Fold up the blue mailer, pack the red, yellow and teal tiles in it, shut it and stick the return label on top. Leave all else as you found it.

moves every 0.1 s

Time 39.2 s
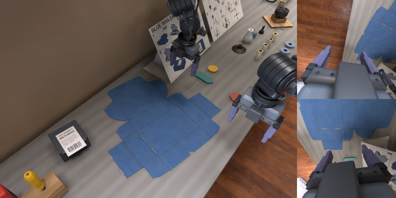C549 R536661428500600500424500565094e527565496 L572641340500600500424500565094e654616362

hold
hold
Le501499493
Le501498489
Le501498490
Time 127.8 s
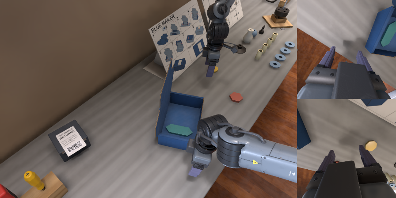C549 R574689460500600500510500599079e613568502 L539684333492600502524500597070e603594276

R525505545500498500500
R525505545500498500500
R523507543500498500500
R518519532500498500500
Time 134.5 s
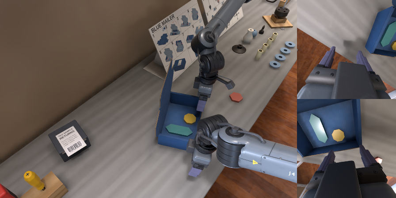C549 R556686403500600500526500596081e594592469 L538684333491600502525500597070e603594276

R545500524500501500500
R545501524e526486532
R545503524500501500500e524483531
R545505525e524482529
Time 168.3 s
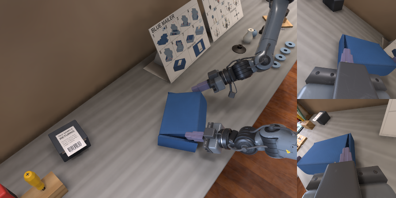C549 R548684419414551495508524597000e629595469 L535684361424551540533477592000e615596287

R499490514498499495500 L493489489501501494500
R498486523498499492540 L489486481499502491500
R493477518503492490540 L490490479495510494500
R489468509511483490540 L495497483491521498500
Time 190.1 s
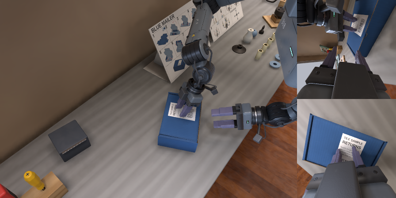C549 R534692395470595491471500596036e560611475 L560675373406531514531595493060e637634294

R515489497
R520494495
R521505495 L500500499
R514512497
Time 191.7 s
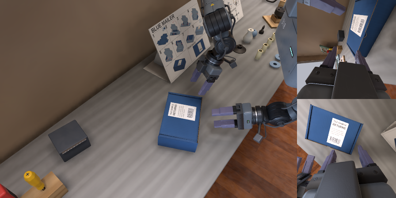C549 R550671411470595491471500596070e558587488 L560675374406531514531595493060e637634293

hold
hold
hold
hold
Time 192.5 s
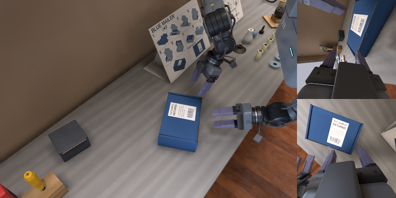C549 R550671411470595491471500596070e558587488 L560675374406531514531595493060e637634294

hold
hold
hold
hold
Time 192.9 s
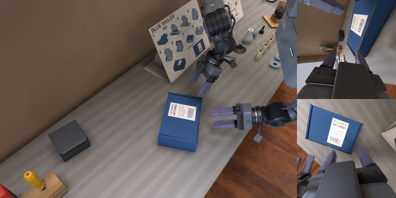C549 R550671411470595491471500596070e558587488 L560675373406531514531595493060e637634294

done
